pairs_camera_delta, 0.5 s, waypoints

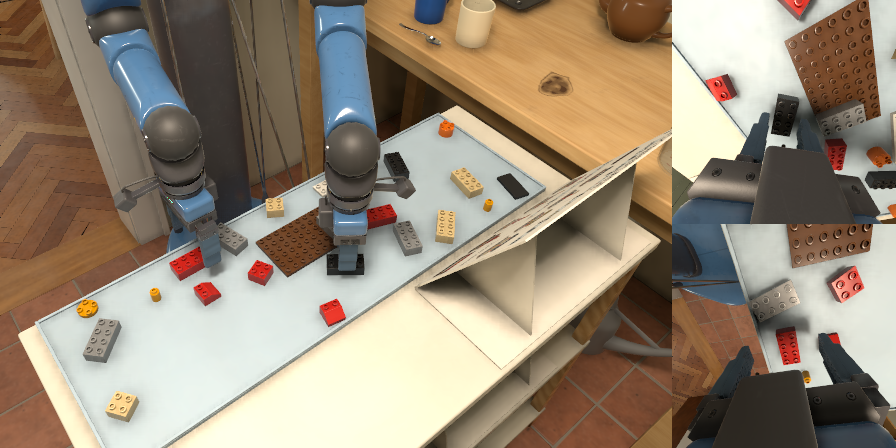R -234 25 973, -3 68 74, 63 59 -51, 94. L 17 47 976, -3 67 74, -5 -74 67, 41. Base. Camera 804, 3 -67 -74

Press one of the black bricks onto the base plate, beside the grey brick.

R: position x=+0 y=+0 z=+0 rotation rx=+0.1 ry=+0.0 rz=+0.0 | L: position x=-1 y=+6 z=+7 rotation rx=+0.0 ry=+0.3 rz=+0.4 | base forward=+0 left=+0 turn_left=+0.0
